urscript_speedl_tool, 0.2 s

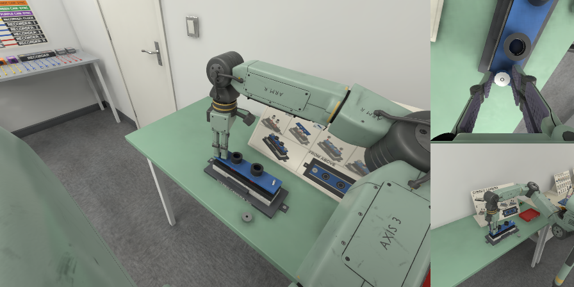R 25 382 429, 0 100 0, -36 0 -93, 34. Base. Camera 477, 0 64 76, 100 0 0

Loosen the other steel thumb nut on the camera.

speedl(in_tool([0.000, 0.000, 0.000, 0.00, 0.00, 0.00]), a=5)
rq_move(220)
set_base([0.000, 0.000, 0.00])
